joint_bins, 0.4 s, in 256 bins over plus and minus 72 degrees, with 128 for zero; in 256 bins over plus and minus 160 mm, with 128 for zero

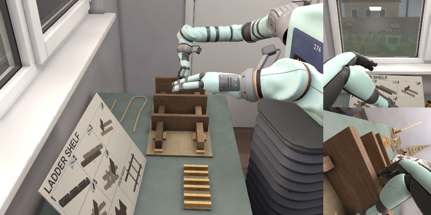R joints -10 62 15 96 132 -89 -73, 357 -452 99, 33 4 -94, 12 99 8, 50, tips 13 -5 104, 13 80 106, 5 36 62. L joints 49 84 -25 122 81 -40 90, 508 193 416, 27 -75 -60, -95 -11 -30, 81, tips 13 10 103, 18 -89 104, 3 -89 105. Torso joints 276. Base. Camera 722 799 764, -19 -83 -53, -98 22 -1

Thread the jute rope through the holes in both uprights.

129 137 131 137 125 140 151 74 128 140 121 128 117 121 128 128 128 128 128 128 128 128 128 128 255 128 128 128 128 128 128 128 128 128 128 128 128 128
